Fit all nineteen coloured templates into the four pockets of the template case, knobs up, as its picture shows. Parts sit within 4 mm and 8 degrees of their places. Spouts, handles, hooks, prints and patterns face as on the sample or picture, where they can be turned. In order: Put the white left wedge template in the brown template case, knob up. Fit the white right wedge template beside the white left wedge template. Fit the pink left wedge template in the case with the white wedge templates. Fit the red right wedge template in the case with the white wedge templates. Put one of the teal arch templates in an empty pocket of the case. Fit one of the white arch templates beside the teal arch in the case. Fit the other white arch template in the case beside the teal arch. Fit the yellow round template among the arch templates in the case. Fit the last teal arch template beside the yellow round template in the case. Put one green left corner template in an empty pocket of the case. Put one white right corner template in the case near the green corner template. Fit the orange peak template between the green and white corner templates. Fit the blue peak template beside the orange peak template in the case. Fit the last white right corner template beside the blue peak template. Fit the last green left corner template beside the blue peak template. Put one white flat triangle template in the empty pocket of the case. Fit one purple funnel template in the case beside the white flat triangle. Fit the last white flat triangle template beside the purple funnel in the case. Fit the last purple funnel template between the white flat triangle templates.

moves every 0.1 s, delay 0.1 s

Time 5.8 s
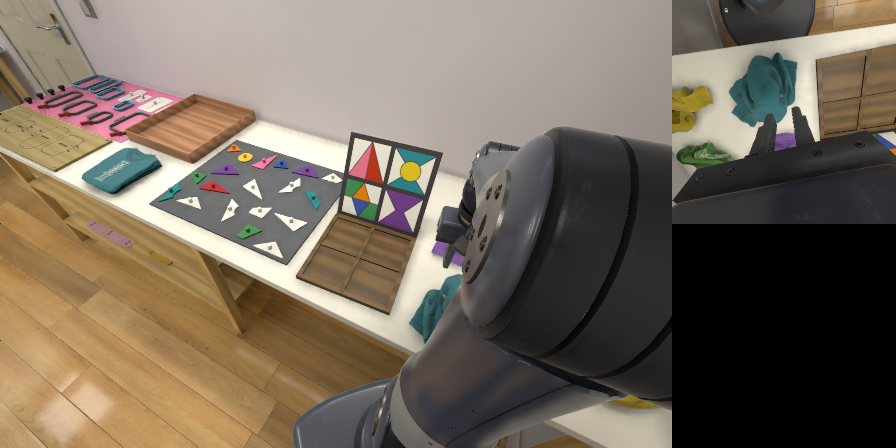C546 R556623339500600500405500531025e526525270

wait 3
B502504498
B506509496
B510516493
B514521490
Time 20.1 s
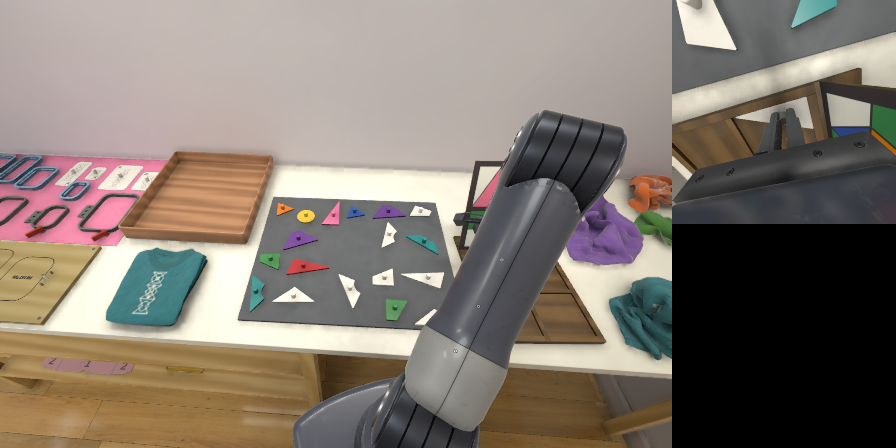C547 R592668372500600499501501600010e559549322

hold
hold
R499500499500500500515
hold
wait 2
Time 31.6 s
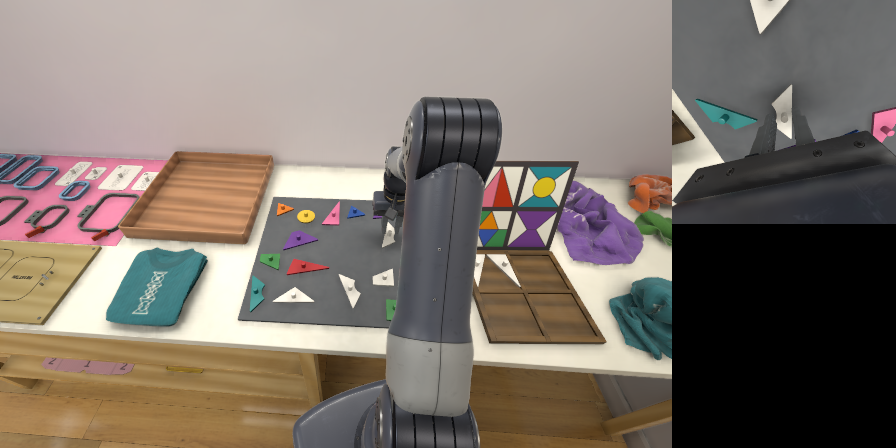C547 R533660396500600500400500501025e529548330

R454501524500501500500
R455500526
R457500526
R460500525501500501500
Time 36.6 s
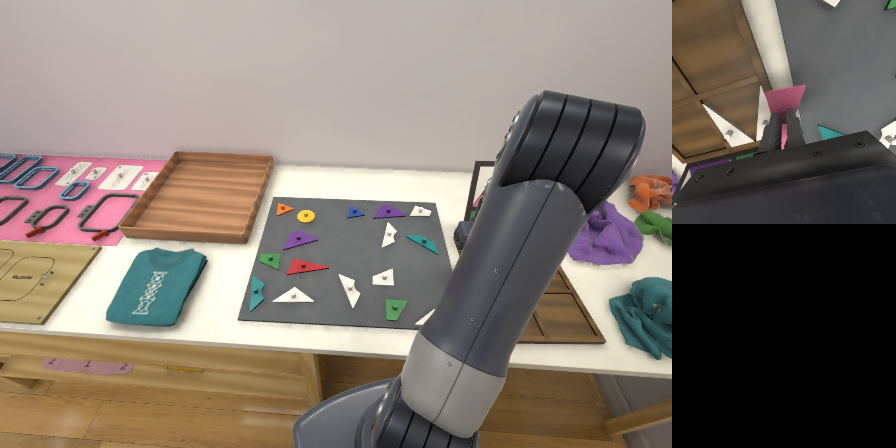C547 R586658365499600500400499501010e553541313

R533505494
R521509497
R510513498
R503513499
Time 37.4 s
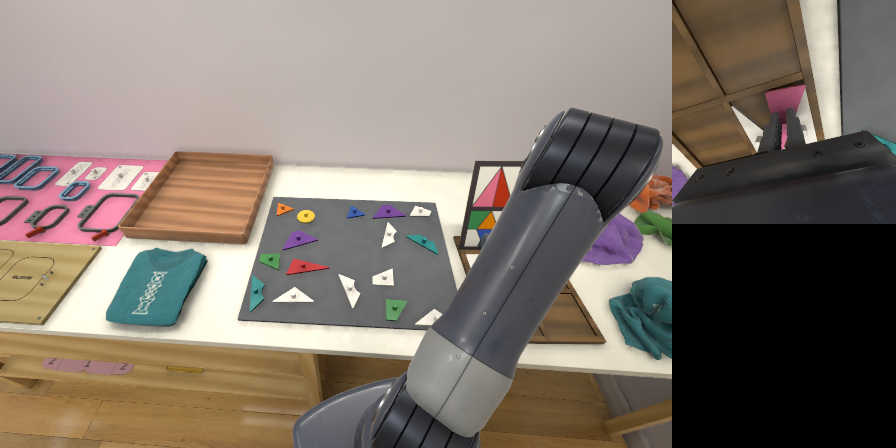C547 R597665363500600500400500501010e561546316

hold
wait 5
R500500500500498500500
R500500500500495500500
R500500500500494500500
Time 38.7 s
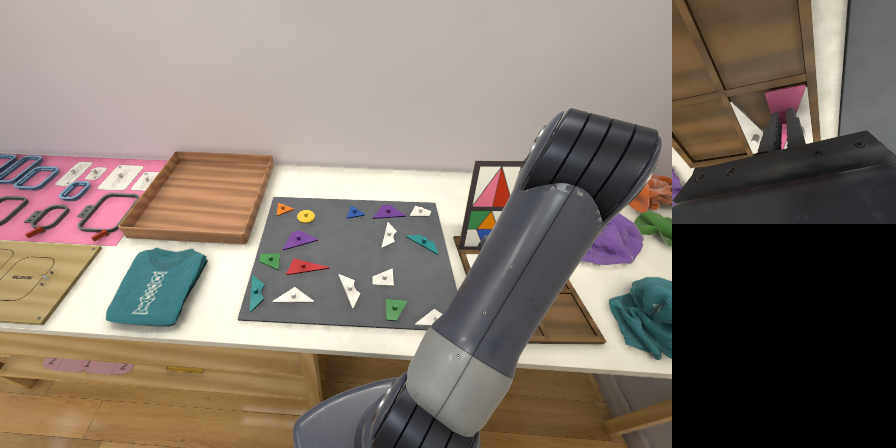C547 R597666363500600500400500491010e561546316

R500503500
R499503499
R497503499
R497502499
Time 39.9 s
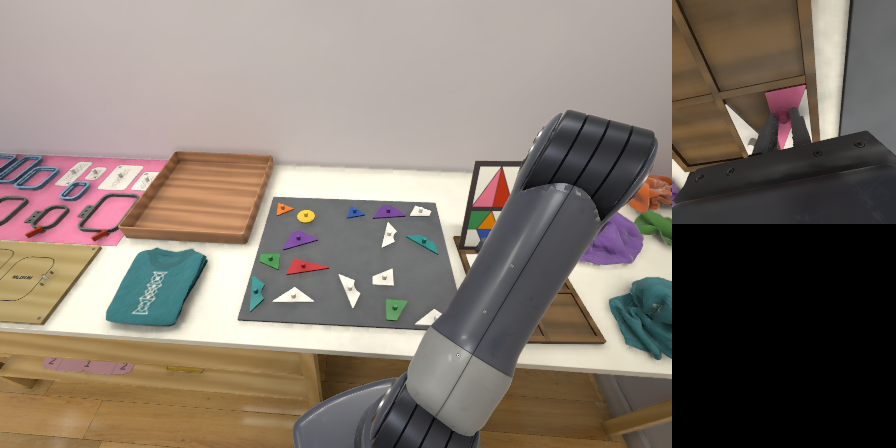C547 R596668363500600500400500491025e561547317

hold
hold
R500497500
R500493500
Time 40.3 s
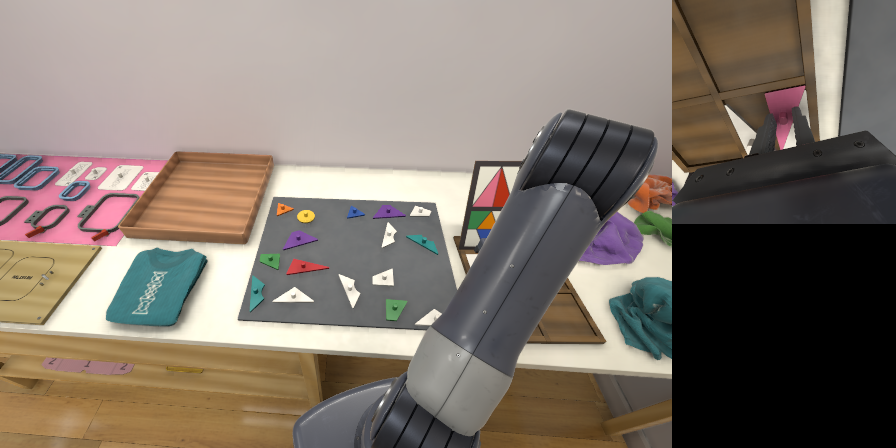C547 R596668363500600500400500491025e561547317

R497488500
R492484500500501500500
R481484500500503500500
R467487501500505500500
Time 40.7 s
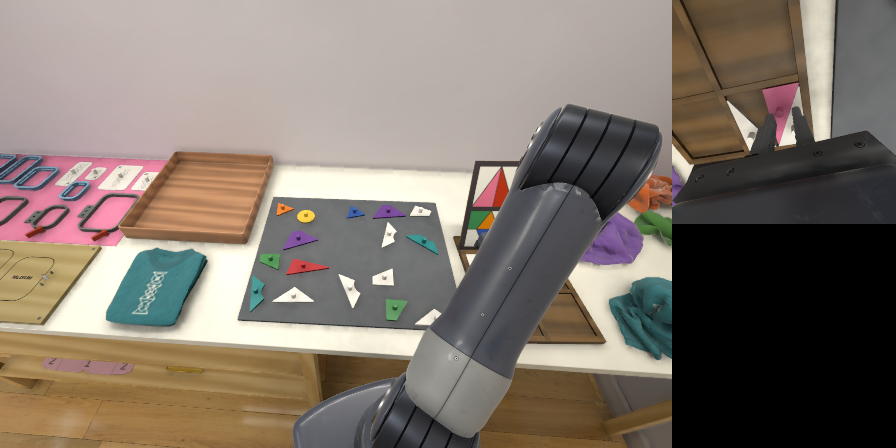C547 R592662363500600500400500493025e557543314

R456491503500507500500
R450496503500509500500
R445499503500510500500
R444500503500509501500
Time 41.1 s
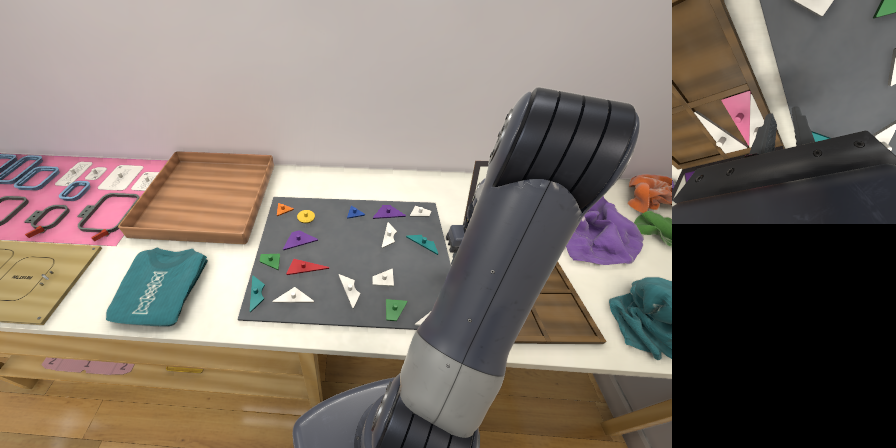C547 R573659364500600500400500504025e549539313

R445500503500509501500
R445501503500510501500
R445501503501510501500
R445501503501509501500
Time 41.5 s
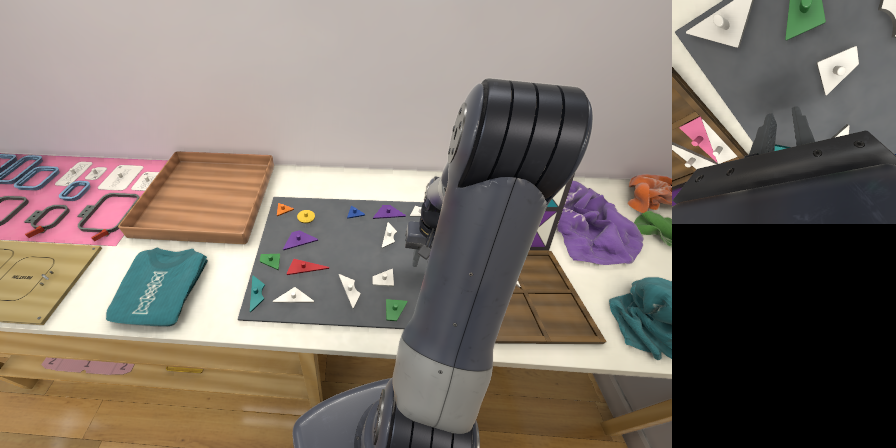C547 R549660366500600500402500519025e538537312

R445501503500509501500
R443501504500510501500
R444501503500510501500
R445500503500509501500
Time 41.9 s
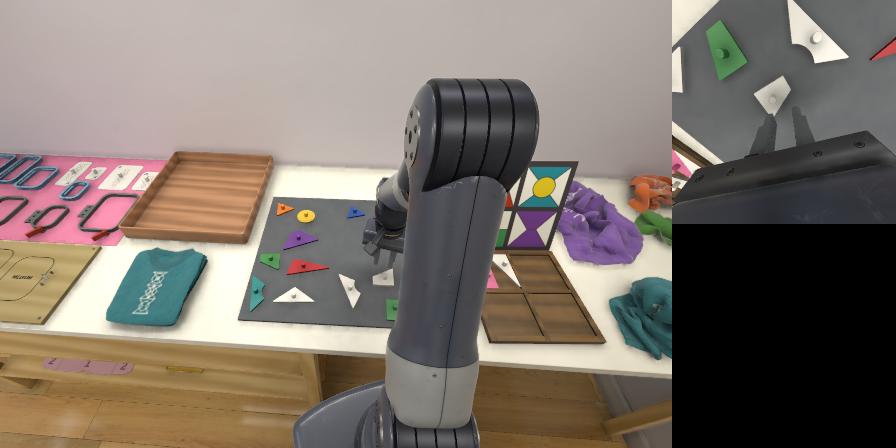C547 R525660367500600500405500533025e527536313

R445500504500509501500
R445501504500509501500
R445501503500509501500
R445501503500510501500
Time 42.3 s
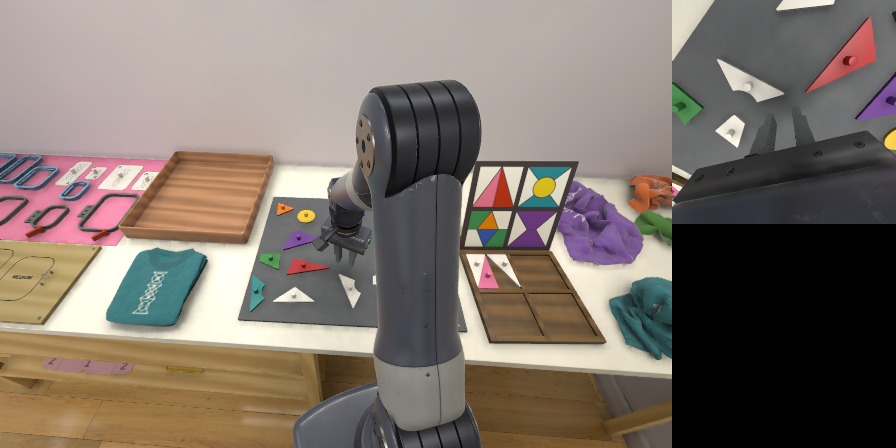C547 R500661368500600500411500545025e516538314

R449501503500509501500
R456501503500508501500
R468500502500506500500
R481500501500503500500
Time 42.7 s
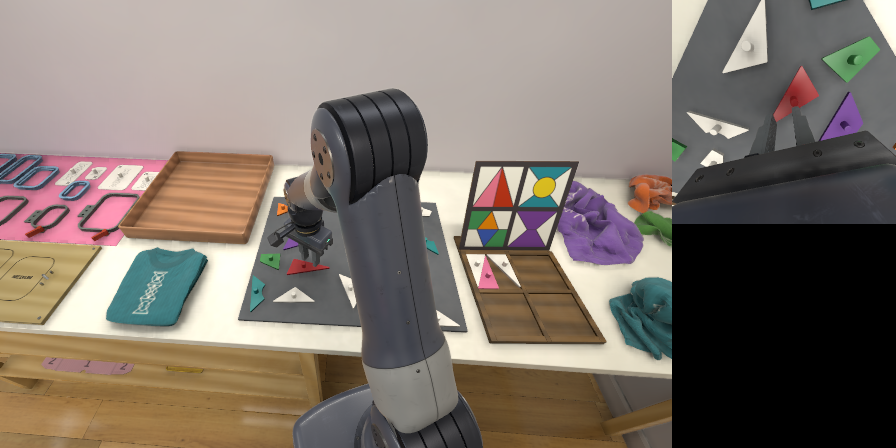C547 R478661370501600499418501557025e504542317

R490500501501501501500
hold
hold
hold
R501503500
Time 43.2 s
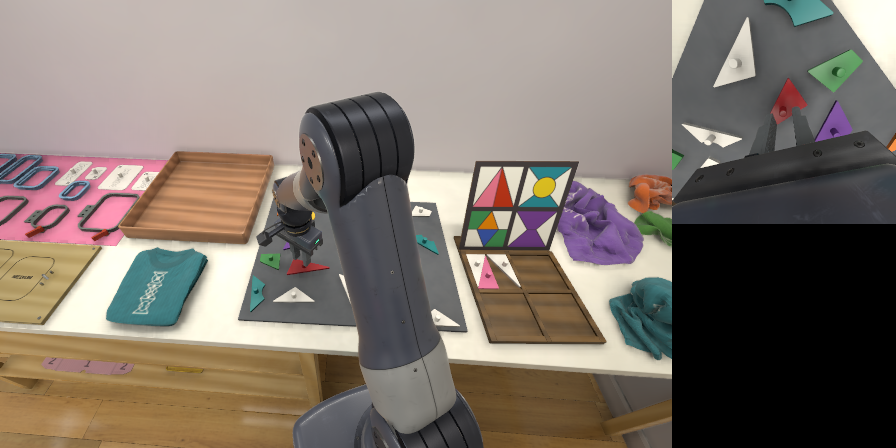C547 R475661370500600500419500558025e503542317

R501511501
R501515501
R501514500
R501510500
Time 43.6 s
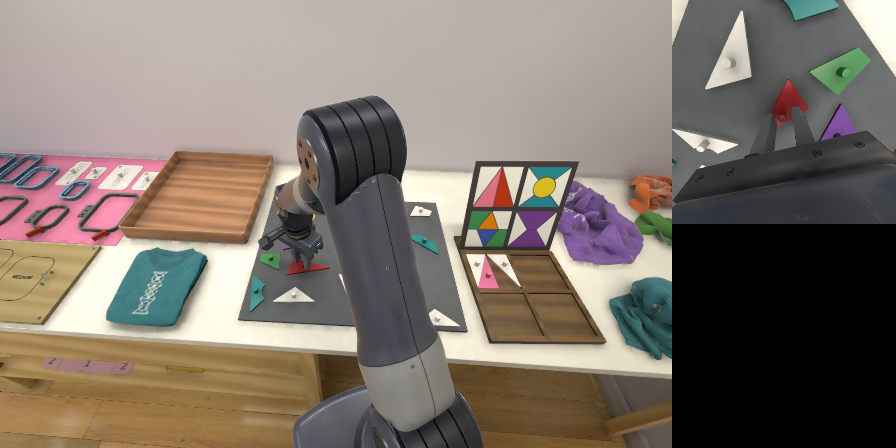C547 R475666370500600500419500558025e501544319

hold
R501500500
hold
hold
R501500499500501500475
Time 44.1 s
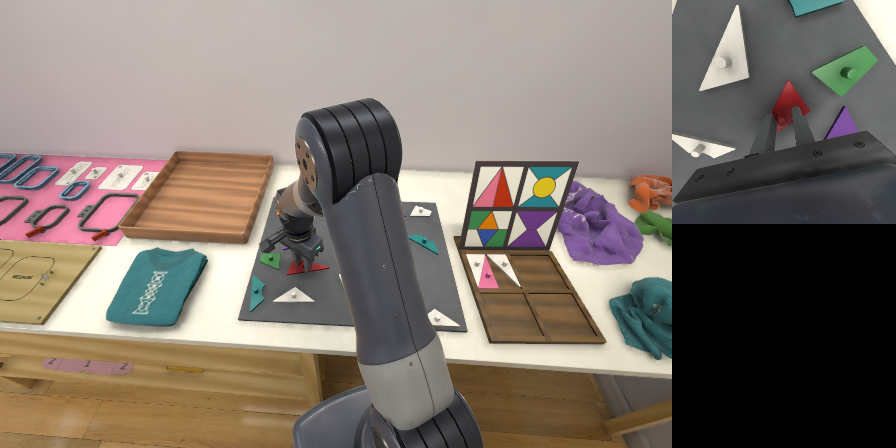C547 R476668371500600500419500558025e501545321

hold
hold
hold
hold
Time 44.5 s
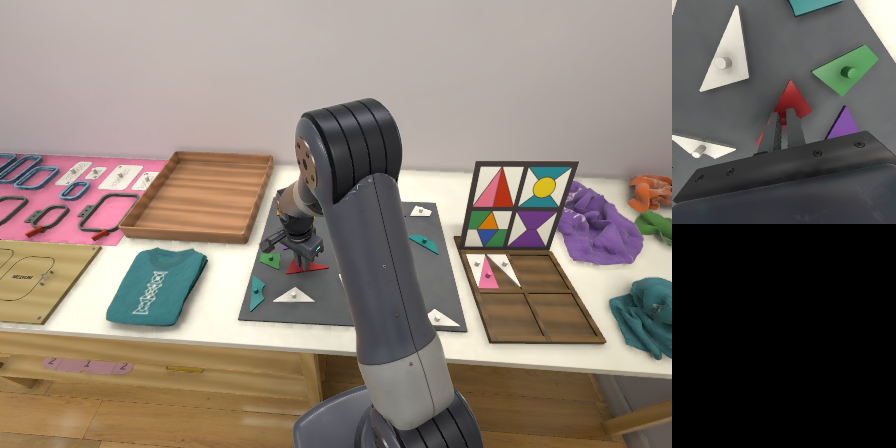C547 R476668370500600500419500559010e501545321

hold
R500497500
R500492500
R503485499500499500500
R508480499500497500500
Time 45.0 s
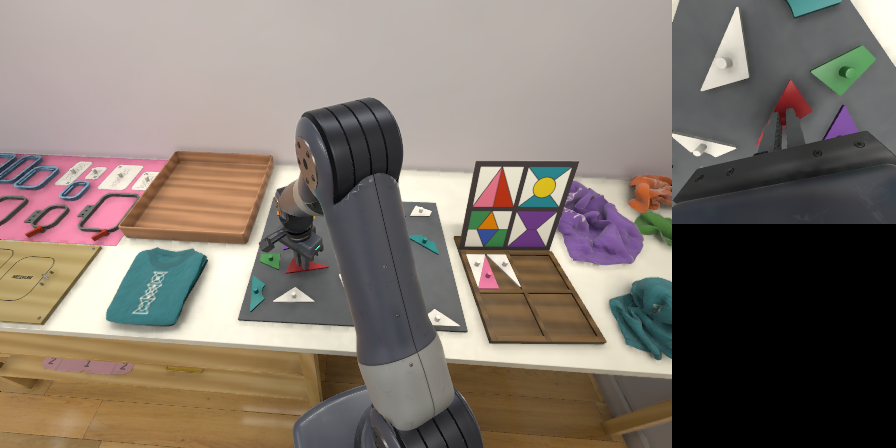C547 R476667371500600500419500559010e501545320

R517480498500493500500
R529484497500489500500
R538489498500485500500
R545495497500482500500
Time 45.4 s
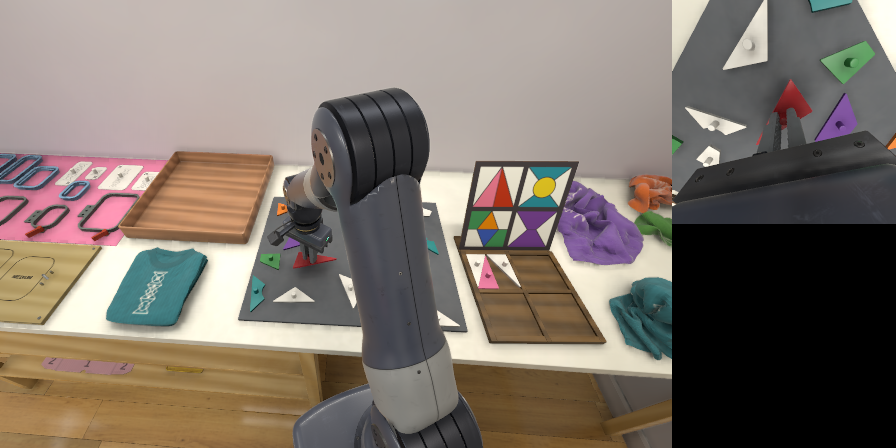C547 R483659370500600500413500550012e507540315

R547499497500482499500
R547500497500482499500
R547500496500481499500
R548500496500480499500
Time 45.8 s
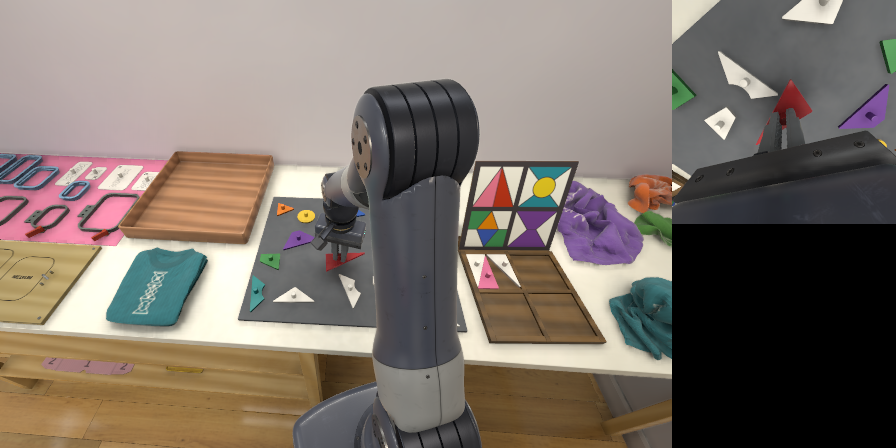C547 R502658369499600500403499525010e516537313

R547500496500481499500
R548499497500481499500
R548499497500480499500
R548500497500480499500
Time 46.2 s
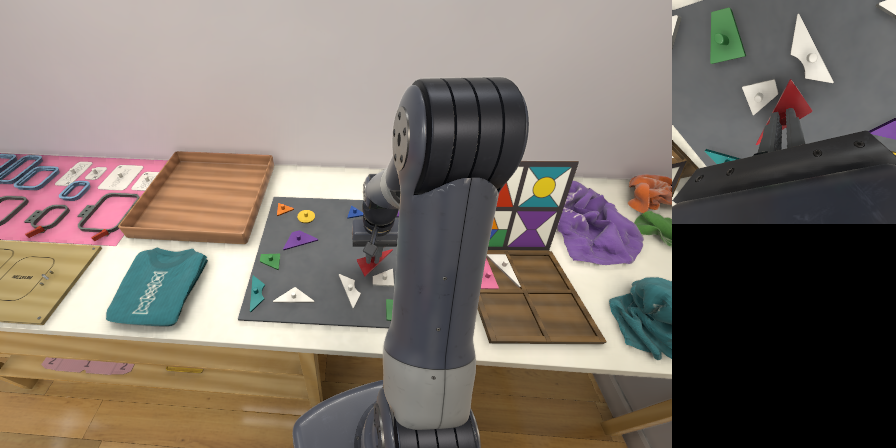C547 R523658368499600500400499496010e525536312

R547500496500481500500
R546500497500481500500
R547500497500481499500
R547500496500481499500
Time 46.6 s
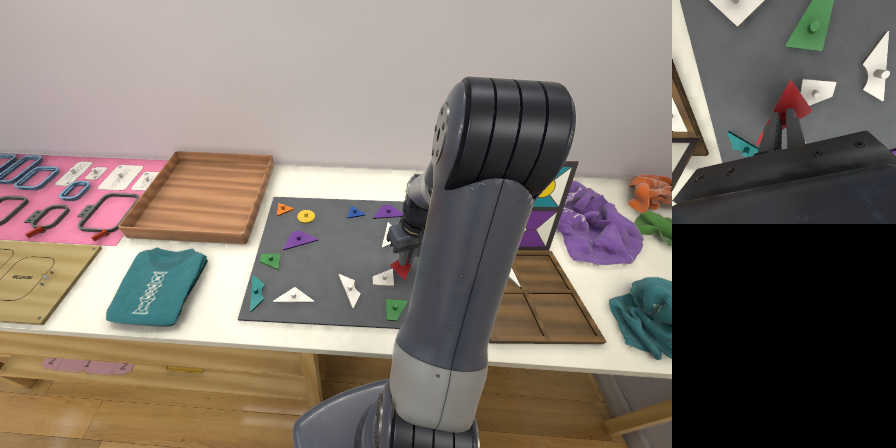C547 R544658366499600500406499466010e534536311

R548499496500480499500
R547499497500481499500
R547500497500481499500
R548500497500480499500
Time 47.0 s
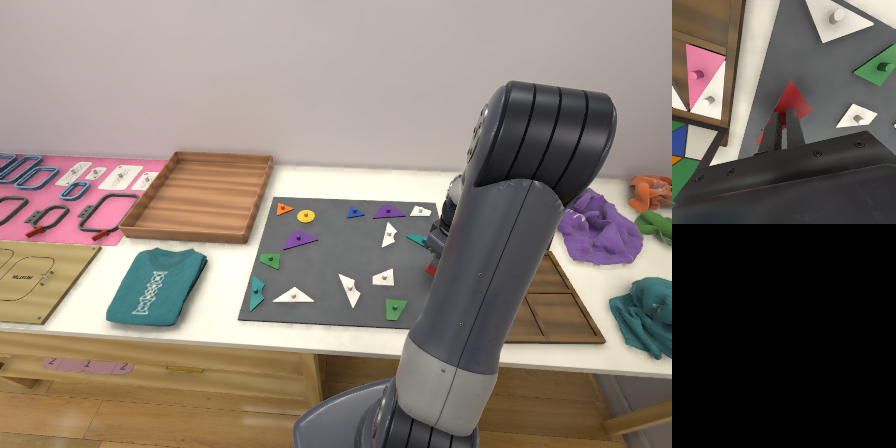C547 R565658365499600500420499441010e543537312

R546500496499481499500
R547499497500481499500
R546499497500481499500
R544500497500481499500
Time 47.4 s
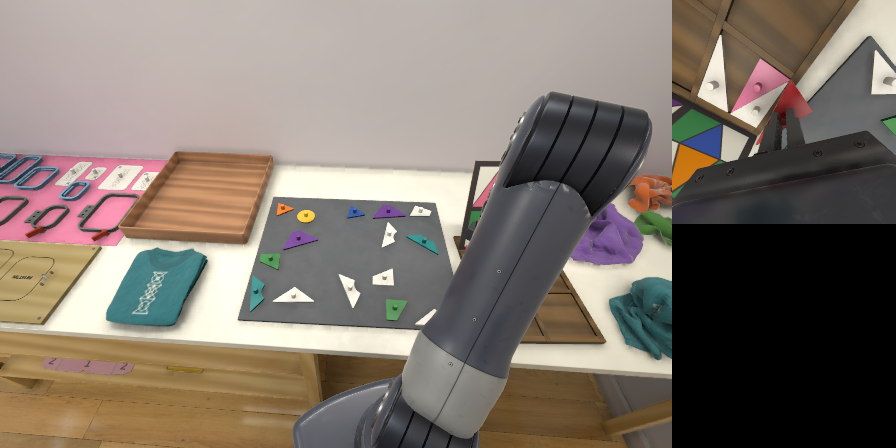C547 R586658364499600500441499420010e553541312

R539502497500483500500
R530505497500488500500
R520508498500492499500
R509511499500496499500
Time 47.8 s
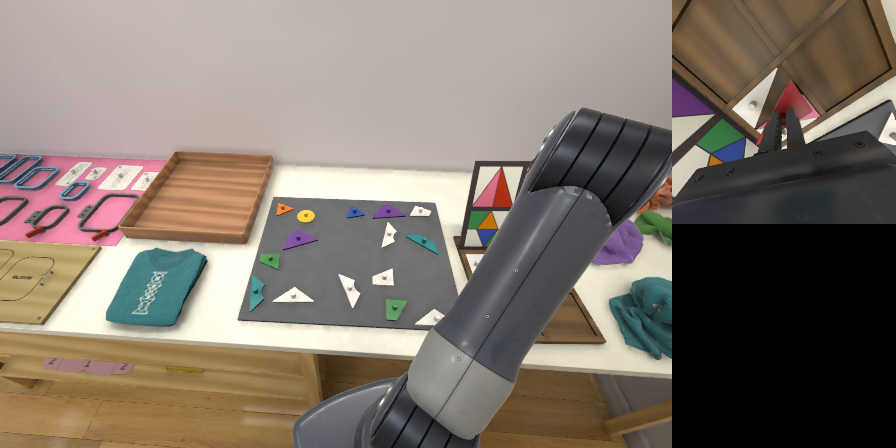C547 R603659363499600500462499408010e562545314

R503512500
R500510500
R499506499
R499503499
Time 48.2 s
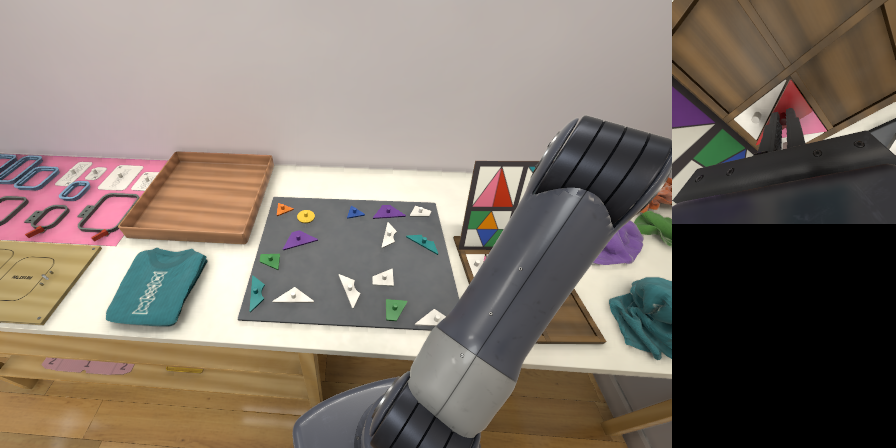C547 R606664363500600500465500406010e565548316

hold
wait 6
R499499500
R497499500
R496500500
